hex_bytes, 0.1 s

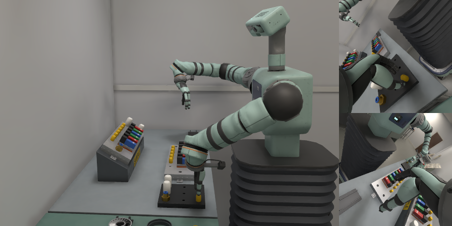R 78 331 1618, 0 100 0, 22 0 -98, 80, tips 13 -7 104, 18 86 105, 4 86 105. L 95 490 1008, 0 100 0, -8 0 -100, 29, tips 13 -19 105, 18 -60 105, 4 -60 106. Base. Camera 549, 0 22 97, 100 0 0

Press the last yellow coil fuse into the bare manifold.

8008008008008008000208008008008008008008008008008037F3833800800800A50800800800800800800800800800800800800
